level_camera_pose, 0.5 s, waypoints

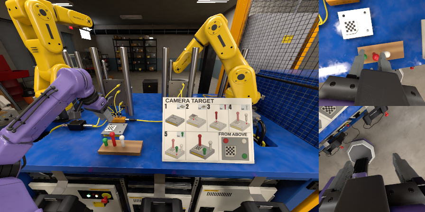R 405 157 139, 0 100 0, 91 0 -41, 94. L -250 271 427, 13 92 36, 94 0 -35, 34. Base. Camera 1353, 0 44 90, 100 0 0
R601539285500600500591500459094 L438568357513592536594500465034 B500500500

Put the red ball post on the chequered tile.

R601539285500600500591500458094 L442573348499587549600500504034
